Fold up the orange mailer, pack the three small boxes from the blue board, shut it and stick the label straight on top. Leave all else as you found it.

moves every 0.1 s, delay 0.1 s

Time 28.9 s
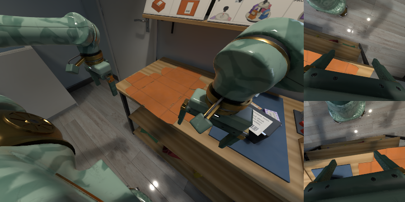C548 R533571283501600500420501561110e592512242 L448574338500600500421500561110e384514305 E536547

hold
R500497499 L500497499e502489498
R499490499e496486495 L499490499e505469493
R499482498501500500500e494475492 L498481499501500500500e508454490
R499475498501500499500e493471490 L499475498e509450489
R499474499e493472491 L500474499501500499500e509455491
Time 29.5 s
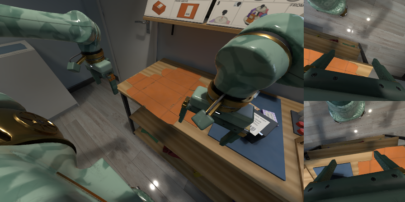C548 R534570285501600500420500561110e592511243 L449573340500600500421499561110e388507304 E536547

R500477500e493474492 L500476500e507462493
R500480499e494477492 L499479500e505469496
R500480499e495478493 L499480499e505471498
R500480500e494477493 L500479500500500500500e506470498
R500481500e494478494 L500481500e506472499
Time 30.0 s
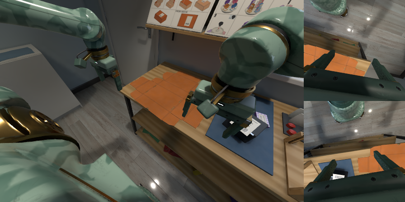C548 R538569290501600500421501561110e592509243 L453573345500600501421500561110e395498306 E536547

R500484500e495480495 L500484500e506473500
R501489501499500501500e496483496 L501489501500500500500e507476502
Le506485502
hold
R500500500
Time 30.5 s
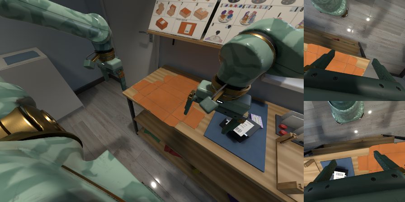C548 R541573294500600499421501561110e592508244 L456576349500600500421500561110e401494310 E536547

L500498500500500500500
hold
hold
B502504500
B505509499
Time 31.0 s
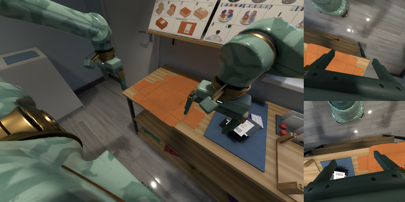C548 R541573294500600499421501561110e592508244 L456576349500600500421500561110e401494310 E536547

B509516498
B512522497
B515527497
L499500500 B517532496
B520536495
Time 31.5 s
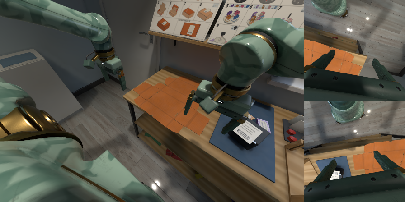C548 R541572294500600499421501561110e593508243 L456576349500600500421500561110e402494308 E536547

B522540495
B524543495
B525546495
B526547494
B527548494
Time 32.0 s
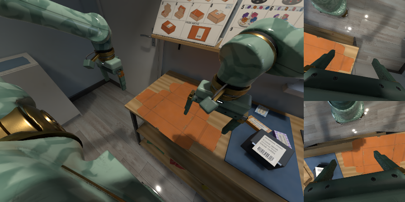C548 R541572294500600499421501561110e593508242 L455576349500600500421500561110e402494307 E536547

B526548494
B526547494
B525545495
B523542495
B521539495
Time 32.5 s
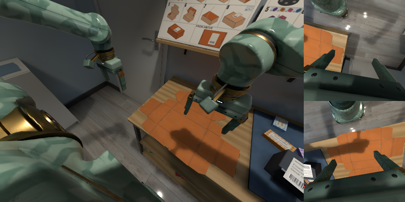C548 R541572294500600499421501561110e593508242 L455576349500600500421500561110e402494307 E536547

B520535496
B517531497
B514526497
B511520497
B508514498
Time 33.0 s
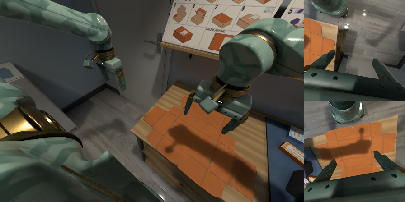C548 R541572293501600499421501561110e593508243 L456576349500600500421500561110e402494308 E536547

B504507499
hold
hold
hold
hold
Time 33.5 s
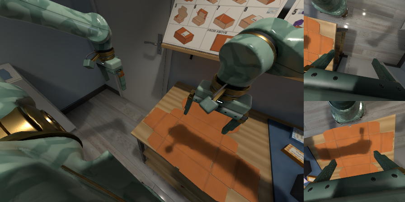C548 R541572294500600499421501561110e592508244 L455576349500600500421500561110e401494310 E536547

hold
hold
hold
E494500
E472499
E440499
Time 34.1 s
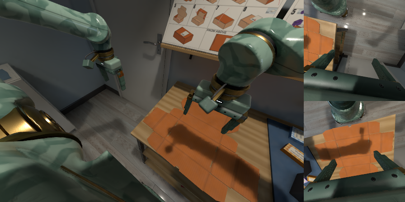C548 R540572294500600499420501560110e592508245 L454576348500600500420500560110e400494308 E535547

E406498
E380498
E369498
E373498
E394498
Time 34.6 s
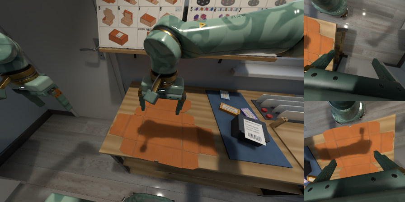C547 R501573307501600500400501510110e570508292 L399576309500600500400500510110e374494247 E504546

E428499
hold
hold
hold
hold
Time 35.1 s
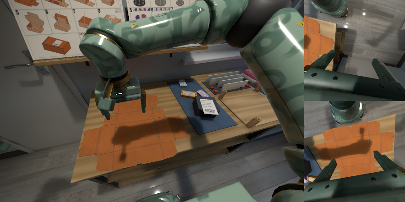C547 R477573305501600500402501478110e547508312 L379576275500600500402500478110e375494208 E486546

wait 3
L500500499
L499501497500502499500
L498504494501506498500
L498507490501509497500
L499511487502513496500
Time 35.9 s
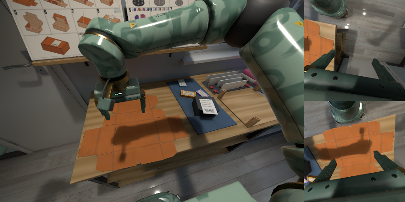C547 R476573305501600500402501478110e547508312 L378577273502600501401502484110e374496206 E486546

L501515486502518495500
L505520487503523494500
L510524489504527493500e487537484
L518527493506532493500e487542487
L526528498507538492500e487546494
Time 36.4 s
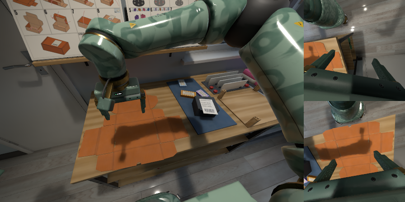C547 R476573305501600500402501478110e547508312 L381588266515599503404513525110e368511196 E486546

L533527504509543493500e488549503
L540526510511547494500e488552511
L546522514512551495500e490548522
L549517517514555497500e492542532
L549514517515556499500e496535538
